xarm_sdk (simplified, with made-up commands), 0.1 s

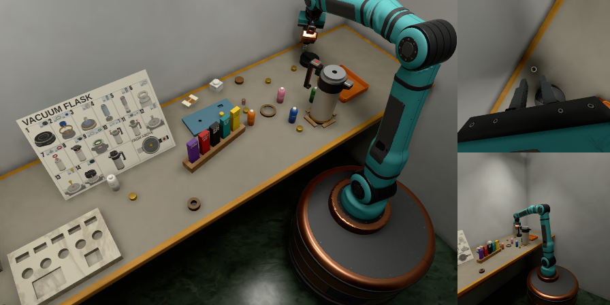R 742 -111 96, 23 -18 -96, -62 -79 0, 26. Camera -294 839 1017, 53 -28 -80, -46 -89 1
arm.set_servo_cartesian([742.1, -110.5, 95.9, 179.9, -17.1, -38.2])
arm.set_gripper_position(197)

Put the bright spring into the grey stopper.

arm.set_servo_cartesian([761.3, -123.1, 78.3, 180.0, -18.0, -30.2])
